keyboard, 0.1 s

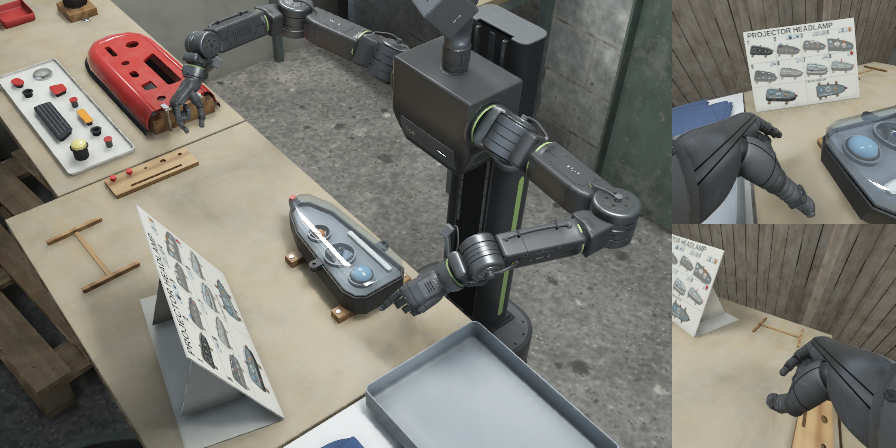R -380 1142 1638, 26 88 -39, -82 -1 -57, 16, tips 13 19 105, 13 60 105, 5 36 62, -8 34 55, -18 33 50. L 103 1190 1100, -32 83 45, 81 0 58, 60, tips 13 11 103, 13 -87 104, 5 -37 62, -8 -33 56, -18 -32 50. Base. Camera 1311, -2 67 74, 100 3 0

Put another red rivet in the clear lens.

R> a18 r1 w13 i3 e1 j2
